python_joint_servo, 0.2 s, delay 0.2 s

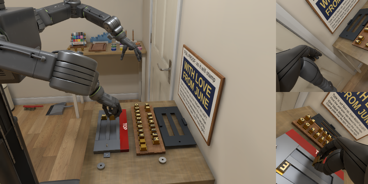R joints 85 27 -121 123 30 -78 115, 424 -55 68, 1 0 -100, 100 -1 1, 15, tips 13 25 104, 20 52 106, 6 53 105, -8 35 47, -18 35 43. L joints 112 66 -121 113 70 -46 42, 529 264 213, 0 0 -100, -97 26 0, 81, tips 13 10 103, 18 -89 104, 3 -90 105, -11 -90 102, -24 -88 86. Torso joints 855. Base. Camera 462 -766 555, 9 88 -47, 99 -11 0
right.servo_j([1.490, 0.467, -2.114, 2.145, 0.515, -1.362, 2.014])
right.gripper.move(0.015)
right.move_thumb(0.013, 0.025, 0.104)
right.move_index(0.020, 0.052, 0.106)
right.move_middle(0.006, 0.053, 0.105)
right.move_ring(-0.008, 0.035, 0.047)
right.move_little(-0.018, 0.035, 0.043)
left.servo_j([1.956, 1.147, -2.118, 1.978, 1.213, -0.799, 0.733])
left.gripper.move(0.081)
left.move_thumb(0.013, 0.010, 0.103)
left.move_index(0.018, -0.089, 0.104)
left.move_middle(0.003, -0.090, 0.105)
left.move_ring(-0.011, -0.090, 0.102)
left.move_little(-0.024, -0.088, 0.086)
torso.move(0.855)
base.move(0.000, 0.000, 0.000)

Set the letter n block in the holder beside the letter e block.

right.servo_j([1.541, 0.252, -2.224, 2.164, 0.565, -1.418, 2.244])
right.gripper.move(0.000)
right.move_thumb(0.015, 0.045, 0.097)
right.move_index(0.018, 0.040, 0.102)
right.move_middle(0.005, 0.044, 0.101)
right.move_ring(-0.009, 0.035, 0.048)
left.servo_j([1.956, 1.145, -2.118, 1.979, 1.212, -0.799, 0.736])
